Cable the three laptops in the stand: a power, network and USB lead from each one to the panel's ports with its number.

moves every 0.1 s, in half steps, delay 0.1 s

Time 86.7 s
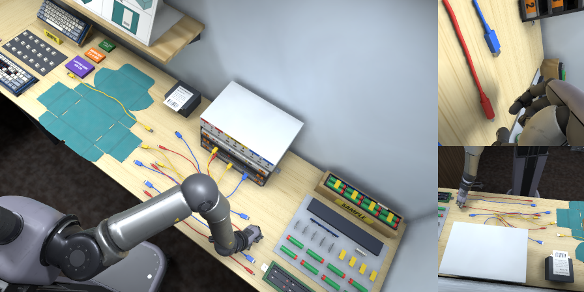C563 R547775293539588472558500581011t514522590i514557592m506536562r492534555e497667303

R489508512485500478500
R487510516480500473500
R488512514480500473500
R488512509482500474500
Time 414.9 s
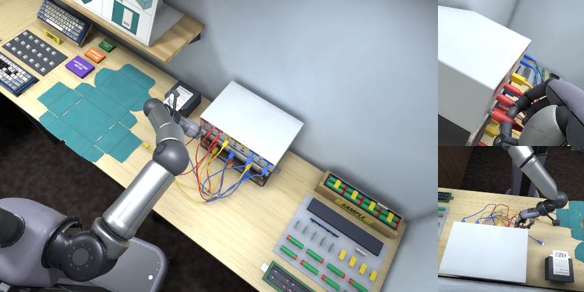C563 R496738384542587525576481438000t514530590i515547592m505537553r491536547e479670325

R502500508500506500500
R502500508500506500500
R504500509500508500500
R505500512500510500500
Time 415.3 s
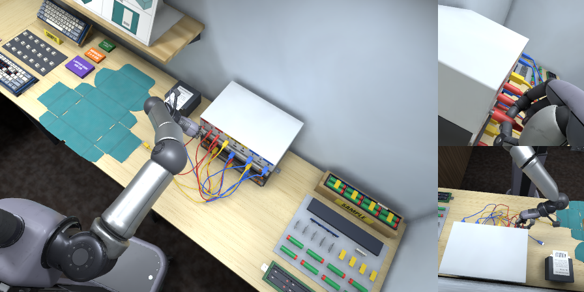C563 R496738385543587523574481436000t514530590i515547592m505537553r491536547e478671326

R506500515500510500500
R507498516500510500500
R509498516500512500500
R509500516
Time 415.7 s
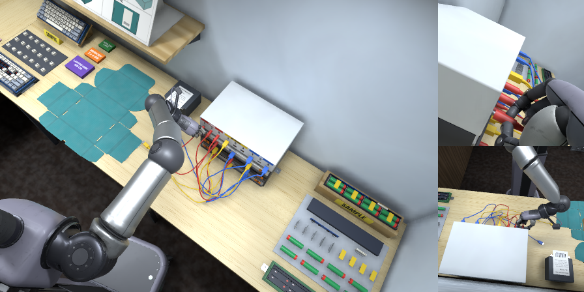C563 R496738385544588521571481432000t513531590i515547592m505537553r491536547e476673328

R506500515500506500500
hold
R503500511
hold
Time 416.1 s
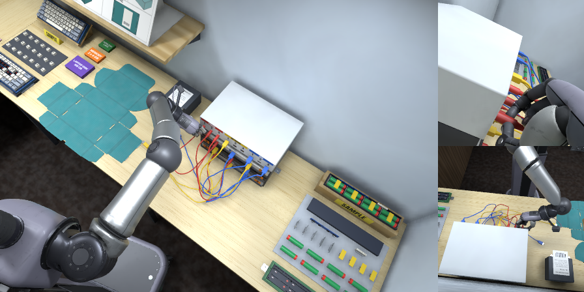C563 R497738386544588519568481429000t512531590i515547592m505537553r491536547e475674329

hold
R499500502
R497498494t506519487i505480484
R497498494t502507497i501492496
R497498494t500499500i500501500
Rt499498499i500502500
